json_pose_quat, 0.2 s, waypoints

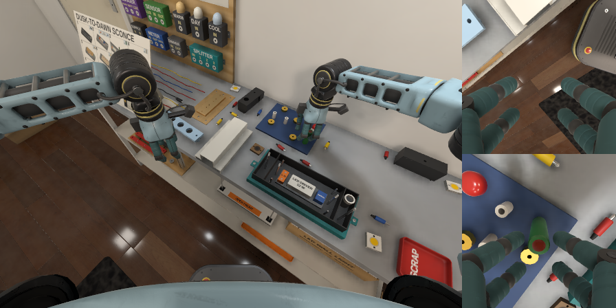R 567 -256 862, 0 0 -100, -100 9 0, 27, tips 19 -22 131, 19 22 131, -19 22 131, -19 -22 131. L 436 170 951, 4 0 -100, -95 -30 -4, 42, tips 18 29 131, 19 -29 131, -19 -29 131, -19 29 131. Base. Head 0 55. Camera 126 0 1366, 57 0 -82, 0 -100 0
{"right": {"position": [0.567, -0.256, 0.862], "rotation": [0.002, -0.675, 0.738, 0.000], "gripper": 0.027, "thumb": [0.019, -0.022, 0.131], "index": [0.019, 0.022, 0.131], "middle": [-0.019, 0.022, 0.131], "ring": [-0.019, -0.022, 0.131]}, "left": {"position": [0.436, 0.170, 0.951], "rotation": [0.010, -0.805, 0.594, -0.018], "gripper": 0.042, "thumb": [0.018, 0.029, 0.131], "index": [0.019, -0.029, 0.131], "middle": [-0.019, -0.029, 0.131], "ring": [-0.019, 0.029, 0.131]}, "base": [0.000, 0.000, 0.000], "head": [0.001, 0.961]}

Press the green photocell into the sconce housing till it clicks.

{"right": {"position": [0.567, -0.256, 0.863], "gripper": 0.014, "thumb": [0.019, -0.018, 0.130], "index": [0.019, 0.016, 0.130], "middle": [-0.019, 0.016, 0.130], "ring": [-0.019, -0.016, 0.130]}, "left": {"position": [0.436, 0.170, 0.950], "ring": [-0.019, 0.028, 0.131]}}
